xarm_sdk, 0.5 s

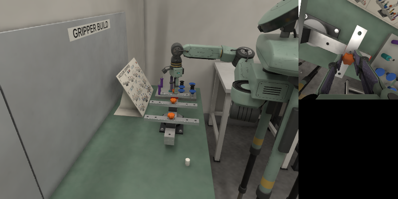R 594 -267 155, 0 0 -100, 57 -82 0, 33. Base. Camera 355 824 644, 31 -84 -45, -94 -35 -1
arm.set_servo_cartesian([594.1, -267.1, 155.1, 180.0, -0.3, 34.5])
arm.set_gripper_position(231)
base.move(0.0, 0.0, 0.0)

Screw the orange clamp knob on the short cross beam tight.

arm.set_servo_cartesian([592.5, -268.4, 154.5, 179.9, 0.2, -33.9])
arm.set_gripper_position(174)
base.move(0.0, 0.1, 0.0)
